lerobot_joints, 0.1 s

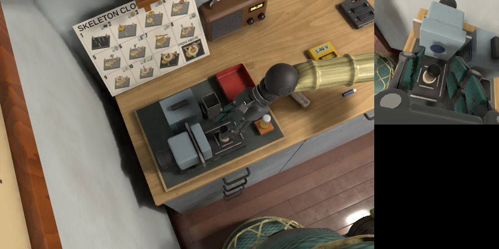R joints 123 50 79 125 131 48 -23, 547 12 163, 0 69 -72, 100 0 0, 50. Torso joints 431. Camera 251 156 1086, 36 -4 -93, -39 -91 -11
{"j1.pos": 123.5, "j2.pos": 50.0, "j3.pos": 78.9, "j4.pos": 125.2, "j5.pos": 131.2, "j6.pos": 48.5, "j7.pos": -22.5, "grip.pos": 45, "t1.pos": 431.5}

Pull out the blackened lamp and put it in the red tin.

{"j1.pos": 122.5, "j2.pos": 49.9, "j3.pos": 77.7, "j4.pos": 126.1, "j5.pos": 129.5, "j6.pos": 46.9, "j7.pos": -22.4, "grip.pos": 45, "t1.pos": 431.4}
